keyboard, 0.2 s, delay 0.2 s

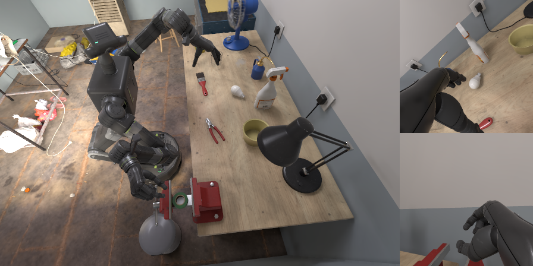R -154 625 168, 82 49 -31, 1 -54 -84, 12, tips 15 27 124, 15 65 125, 6 43 74, -10 40 66, -22 39 60. L 8 551 763, 0 100 0, -99 0 -10, 96, tips 15 12 123, 21 -106 124, 4 -106 125, -13 -107 122, -28 -104 102. Camera 1733, -3 84 54, 100 4 0

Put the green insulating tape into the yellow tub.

R> d7 f8 w11 i1 e4 j10 z3
